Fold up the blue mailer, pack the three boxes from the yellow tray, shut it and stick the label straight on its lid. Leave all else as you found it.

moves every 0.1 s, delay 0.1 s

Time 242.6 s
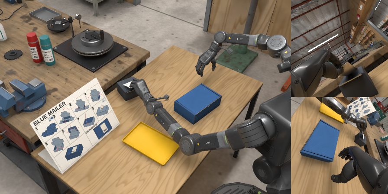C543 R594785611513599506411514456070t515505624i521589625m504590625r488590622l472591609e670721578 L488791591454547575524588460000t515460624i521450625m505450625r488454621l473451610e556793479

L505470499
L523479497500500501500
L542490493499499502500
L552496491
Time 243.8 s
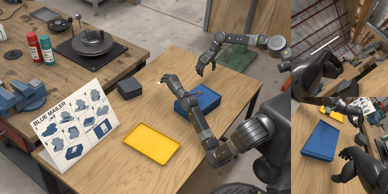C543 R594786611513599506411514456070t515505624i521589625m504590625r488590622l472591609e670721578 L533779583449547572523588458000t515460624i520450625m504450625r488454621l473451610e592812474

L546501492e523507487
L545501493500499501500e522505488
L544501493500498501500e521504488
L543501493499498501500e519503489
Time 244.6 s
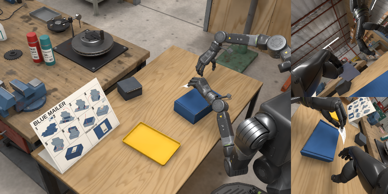C543 R594786611513599506411514456070t515505624i521589625m504590625r488590622l472591609e669721578 L570780576444547569521588457000t515460624i520450625m504450625r488454621l473451610e610815463

L540502493499499501500e500502493
L525500495e498501496
L509500497
hold
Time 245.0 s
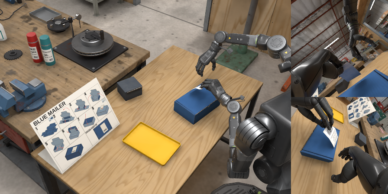C543 R594786611512599506411514456070t515505624i521589625m504590625r488590622l472591609e669721578 L585781573443547567521588457000t515460624i520450625m504450625r488454621l473451610e611816460

hold
hold
hold
R500498498
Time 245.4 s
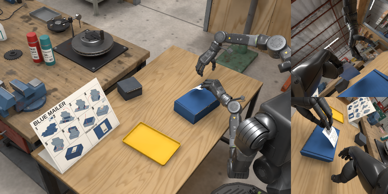C543 R594786611513599506411514456070t515505624i521589625m504590625r488590622l472591609e669721578 L585781573443547567521588457000t515460624i520450625m504450625r488454621l473451610e611816460

L499500499
hold
hold
hold
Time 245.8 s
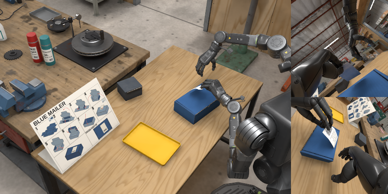C543 R594785611512599506411514456070t515505624i521589625m504590625r488590622l472591609e669721578 L585781573443547567521588457000t515460624i520450625m504450625r488454621l473451610e611816460

L502504500503496497500e502499503
L503508501505492494500e503499506
R500499499 L503506501504493495500t500490497e502499506
hold
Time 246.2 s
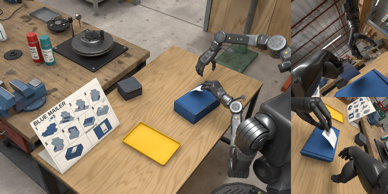C543 R594785611512599506411514456070t515505624i521589625m504590625r488590622l472591609e669721578 L586783574441547565528588462000t515460624i520450625m504450625r488454621l473451610e611816461

hold
hold
L500500498
L500502499e491500500
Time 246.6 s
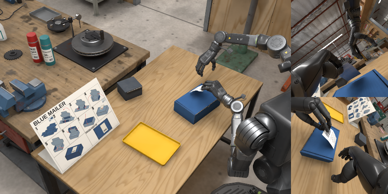C543 R594785611512599506411514456070t515505624i521589625m504590625r488590622l472591609e669721577 L586783574440547565529588463000t514461624i520450625m504450625r488454621l473451610e612816462

L500503499e486501500
L499502499e487501500
L500501499e493500500
L500499499
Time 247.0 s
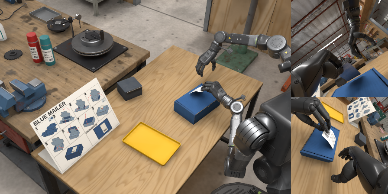C543 R594786611513599506411514456070t515505624i521589625m504590625r488590622l472591609e669721578 L586785574440547565529588463000t514461624i520450625m504450625r488454621l473451610e608816462

hold
R500499499
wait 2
L500504498501500500500e495501499
L501508498e490501497
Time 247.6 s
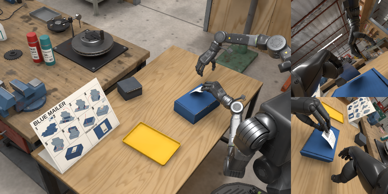C543 R594785611512599506411514456070t515505624i521589625m504590625r488590622l472591609e669721577 L586785574440547565529588463000t514461624i520450625m504450625r488454621l473451610e607816462

L502512496e485501497
L503513495e482500496
L505515493500500499500e483500495
L506514492e490500494
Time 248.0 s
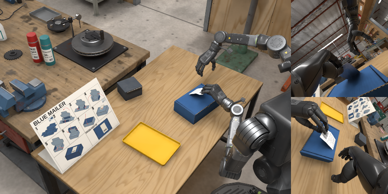C543 R594785611512599506411514456070t515505624i521589625m504590625r488590622l472591609e669721577 L587790573440547565529588463000t514461624i520450625m504450625r488454621l473451610e601816460

L506514493e497501492
L505514494e500501493
L504514495
L503513495
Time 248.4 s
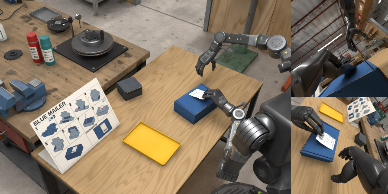C543 R594785611512599506411514456070t515505624i521589625m504590625r488590622l472591609e669721577 L589796570441547565530588464000t514461624i520450625m504450625r488454621l473451610e599816457

L502507497
hold
hold
R494507483e505502502
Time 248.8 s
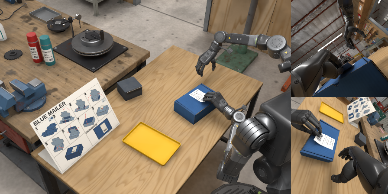C543 R594785611512599506411514456070t515505624i521589625m504590625r488590622l472591609e669721577 L590800569441547565530588464000t514461624i520450625m504450625r488454621l473451610e599817456

R488514467e505501503
R484518459
R485517462
R487517465e496505500
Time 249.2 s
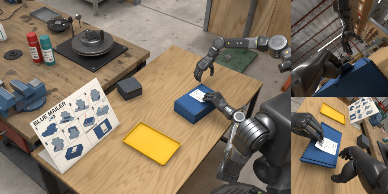C543 R589790600513599506411514456070t515505624i521589625m504590625r488590622l472591609e670721578 L590800569441547565530588463000t514461624i520450625m504450625r488454621l473451610e599817456

R490515472e498509501
R494515483e496508500
R497515492e497509500
R499514497e497508500
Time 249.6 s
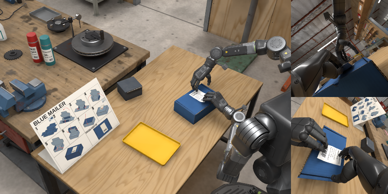C543 R585798589513599506411514456070t515505624i521589625m504590625r488590622l472591609e669723578 L590800569441547565530588463000t514461624i520450625m504450625r488454621l473451610e599817456

R501512499e499506500
R501507499e500504500
hold
hold
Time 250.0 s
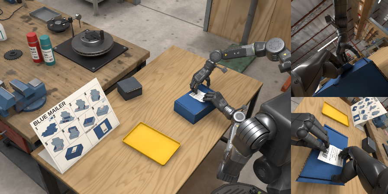C543 R584801588511599506411513456069t515505624i521588625m504588625r488590622l472591609e668725578 L590800569441547565530588464000t514461624i520450625m504450625r488454621l473451610e599816456

R502505500i500502500m500502501
Ri499503500
hold
Rm500502501
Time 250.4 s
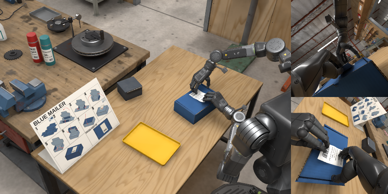C543 R584801588511599506411512456069t515505624i521588625m504588625r488590622l472591609e669726578 L590800569441547565530588464000t514461624i520450625m504450625r488454621l473451610e599817456

Lt501495498i500504498m500502499
Ri499503500m500502501 L500498499t501500500i500501500m500501500
Rm500503501 L500497499t500501500i500499500m500499500r500499500l500499500
L500497500t500501500i500498500m500498500r500498500l500498500
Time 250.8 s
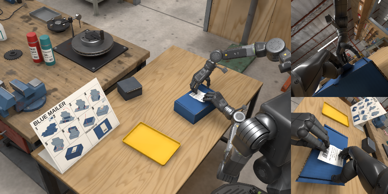C543 R584801588511599506411512456069t515505624i521588626m504589625r488590622l472591609e669726578 L590799569441547565530588464000t515462624i520449625m504449625r488454621l473451610e599817456

Ri500504499 L500496500t500502500i500497500m500497500r500497500l500497500
Lt500503500i500497500m500497500r500496500l500496500
L500497499t500509500i500490500m500489500r500486501l499486501
Ri500499500 Lt500511500i500489500m500489500r500488500l499488500
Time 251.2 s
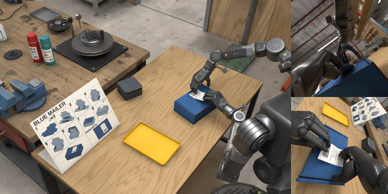C543 R584801588511599506411512456070t515505624i521591625m504589625r488590622l472591609e669726578 L590798569441547565530588463003t515465624i520447625m504446625r488450621l473448610e599817456

Ri500498501m500504502 Lt500510499i501491500l500489500
Ri500497501 Lt500507499r500494500l500495499
Ll500497499
Ri500497500m499505501 Lt500501500r500497501
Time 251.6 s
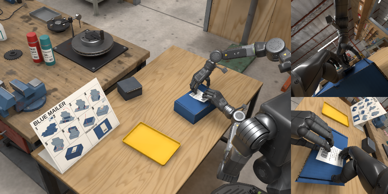C543 R584801588511599506411512456070t515505624i521591625m504588625r488590622l472591609e669726578 L589798569441547565530588464026t515477624i521436625m504436625r488438621l473434610e599816456

Rm499506501 L502499498l500499500
Ri500498500 L504499495t500498500
L506499494t500498500
Rm499506502 L507499493t499498500
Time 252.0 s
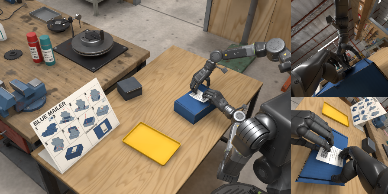C543 R584801588511599506411512456069t515505624i521589625m504588625r488590622l472591609e669726578 L590798569441547565530588464026t515477624i521435625m504436625r488435622l472433609e599817456

Rm499507502 L508498492t499498500
L508498491500500500500
Ri500501500 L508499491t499498500
Rm498506501 L507499492
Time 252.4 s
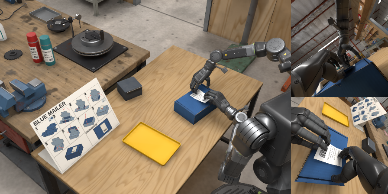C543 R584801588511599506411512456069t515505624i521588625m505589625r488590622l472591609e669726578 L592798567440547565530588464024t515475625i521435625m504436625r488435622l472433609e600817454

L505499494t500498500
L504500495t501498500
L502497489
Rm499504501 L497491479t500499500
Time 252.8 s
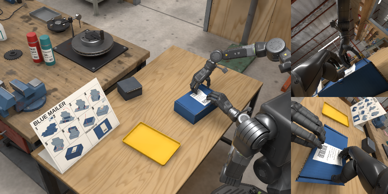C543 R584801588511599506411512456070t515505624i521589625m504590625r488590622l472591609e669726578 L595798563440547565530588464022t515472624i521435625m504436625r488435622l472433609e601817452

R502502499 L493487472
R503496497 L491487472
R505493495m500503501 L488488474
R507492492m501501500 L483490475
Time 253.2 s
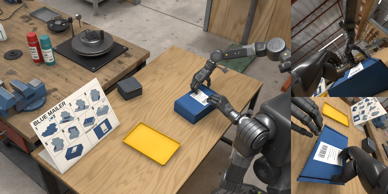C543 R585801588511599506411513456071t515505624i521589625m503593626r488590622l472591609e669725578 L593794554441547565530588464021t515471624i521435625m504436625r488435622l472433609e600817443

R510494489m501497499 L478492475e479495476
R512497487m501496499 L473493473e474492473
R511501488 L470494472e473489470
R508504491 L469494471e473487468
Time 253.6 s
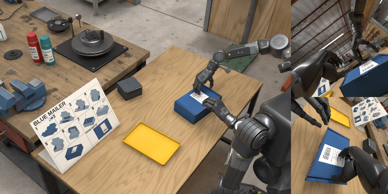C543 R589799584512599506411514456070t515505624i521589625m504591625r488590622l472591609e673720579 L583790543441547565530588464021t515471624i521435625m504436625r488435622l472433609e591815432

R505505495m500499500 L475494477e479488474
R502503498 L488496489e490494488
hold
hold
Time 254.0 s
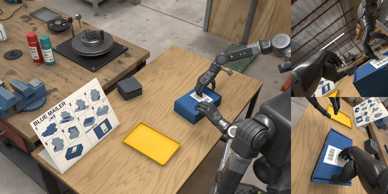C543 R590800581513599506411514456070t515505624i521589625m504590625r488590622l472591609e675719579 L573788534441547566530588464021t515471624i521435625m504435625r488435622l472433609e583810422

hold
hold
hold
R500500500
L501500500
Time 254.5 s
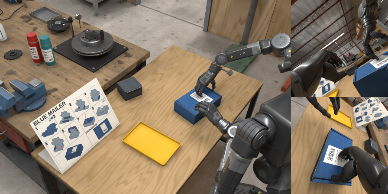C543 R591800581513599506411514456070t515505624i521589625m504589625r488590622l472591609e675720579 L573788534440547565530588464021t515471624i521435625m504435625r488435622l472433609e583811423

hold
R501499500
L501499500
hold
R501500500
R501504500
R501508499
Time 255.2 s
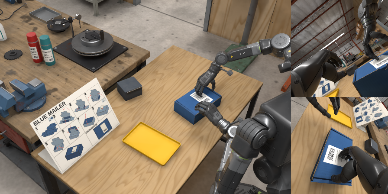C543 R591801582513599506411514456070t515505624i521589625m504589625r488590622l472591609e675720579 L574788534440547565530588464021t515471624i521435625m504435625r488435622l472433609e583811423

hold
Ri500501500
R502506500m500502501
R502504500i500502500
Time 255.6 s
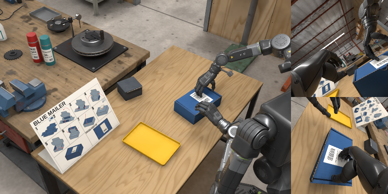C543 R590802581511599506411513456069t515505624i521588625m504588625r488590622l472591609e675721580 L574788534440547565530588464021t515471624i521435625m504435625r488435622l472433609e583811423

R504499498
R505493496m500503501
R507491494
R508492491m501500500
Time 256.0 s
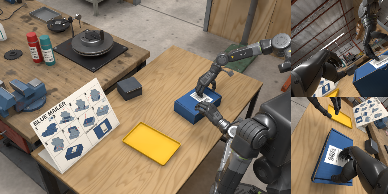C543 R591801581512599506411513456070t515505624i521590625m504590626r488590622l472591609e676719580 L574789535440547565530588464021t515471624i521435625m504435625r488435622l472433609e583811423

R511496488i500499500m500499500
R512499487
R510503490
R506506493
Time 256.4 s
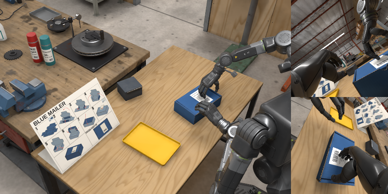C543 R595799576512599506411514456070t515505624i521589625m504590626r488590622l472591609e679715580 L574788534440547565530588464021t515471624i521435625m504435625r488435622l472433609e583811423

R504509496
R502510498
R501506500
R502505500
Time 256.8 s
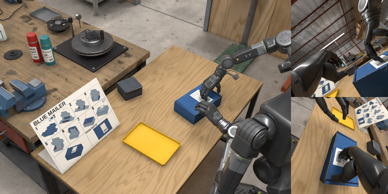C543 R597802574512599506411513456069t515505624i521589625m504589625r488590622l472591609e680715580 L574788534440547565530588464021t515471624i521435625m504435625r488435622l472433609e583811423

hold
R502503501
R502493501
R503482501
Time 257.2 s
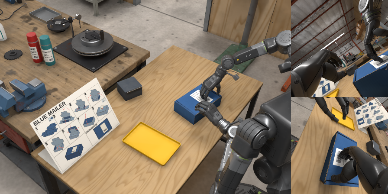C543 R597802574511599506411513456069t515505624i521589625m504589625r488590622l472591609e680716580 L574788534440547565530588464021t515471624i521435625m504435625r488435622l472433609e583811423

R506474502
R512474504
R520475509
R527475513
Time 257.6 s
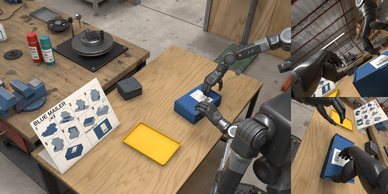C543 R599793575512599506411514456070t515505624i521589625m504590626r488590622l472591609e684710579 L574788534440547565530588464021t515471624i521435625m504435625r488435622l472433609e583811423

R534473516
R537472517
R538471517
R538471518
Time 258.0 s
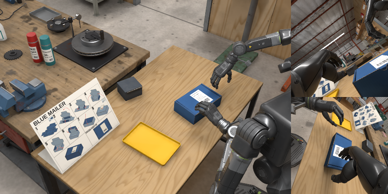C543 R613783581512599506411514456070t515505624i521589625m504590626r488590622l472591609e699705580 L574788535440547565530588464021t515471624i521435625m504435625r488435622l472433609e583811423

R538471518
R535472517
R522482510
R508494503
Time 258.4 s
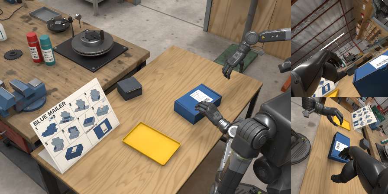C543 R628771589512599506411513456070t515505624i521589625m504590626r488590622l472591609e715703577 L574788534440547565530588464021t515471624i521435625m504435625r488435622l472433609e583811423

hold
hold
hold
hold
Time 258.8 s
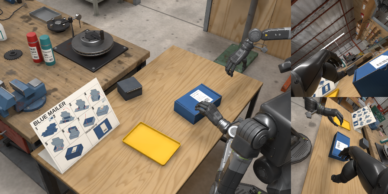C543 R631769589512599506411514456070t515505624i521589625m504590626r488590622l472591609e716703577 L574788534440547565530588464021t515471624i521435625m504435625r488435622l472433609e583811423

L481497500498500498500t500503500i500497500m500497500r500497500l500497500
L462494501496500495500t500508500i500491500m500491500r500491500l500491500
L452492501495500494500t500513500i500486501m500486500r500487500l500486500e463486501
L452492501494500494500t500516500i500484500m500485500r500485500l500486500e460482501
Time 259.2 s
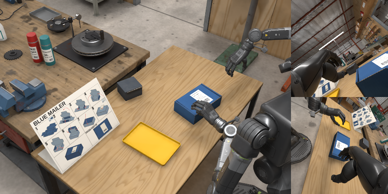C543 R631769589512599506411514456070t515505624i521589625m504590626r488590622l472591609e716703577 L567788535442550564532586461028t515475624i521432625m504432625r488431622l473429609e578809423

R499499500 L452492501494500494500t500517500i500484500m500484500r500484500l500486499e461479501
L454492502494500494500e463477500
L454493502494500494500i500495500e463475499
L454493501494500494500e465473498
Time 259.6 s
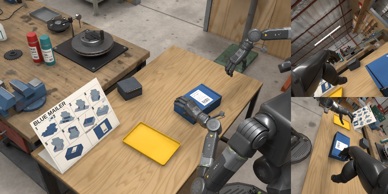C543 R630769589513599506411514456070t515505624i521589625m504590626r488590622l472591609e716703577 L546785536447561559540579454067t515494625i521412625m504412626r488412622l472411609e562801423

L454493501494500494500l500499500e468471497
L456492501495500495500e472471497
L472494500497500497500e483481498
Le494493499
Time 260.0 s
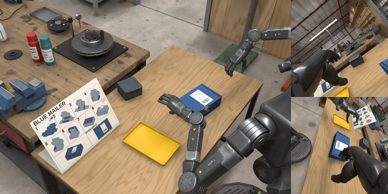C543 R630769590512599506411514456070t515505624i521589625m504590626r488590622l472591609e716703577 L527783536453570554546572447070t515496625i521411625m504411626r488410622l472409608e548789422

hold
hold
hold
hold
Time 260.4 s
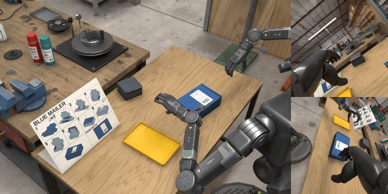C543 R630769589513599506411514456070t515505624i521589625m504590626r488590622l472591609e716703577 L525782536453571553546571447070t515496625i521411625m504411626r488410622l472409608e546787422

hold
hold
hold
hold
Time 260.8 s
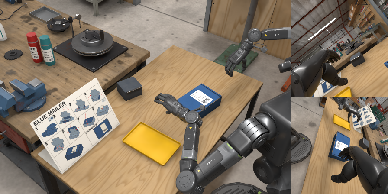C543 R630769590513599506411514456070t515505624i521589625m504590626r488590622l472591609e716703577 L525782536453571553546571447070t515496625i521411625m504411626r488410622l472409608e546787422

hold
hold
hold
hold
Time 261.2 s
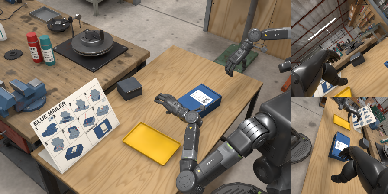C543 R630769589513599506411514456070t515505624i521589625m504590626r488590622l472591609e716703577 L525782536453571553546571447070t515496625i521411625m504411626r488410622l472409608e546787422

done
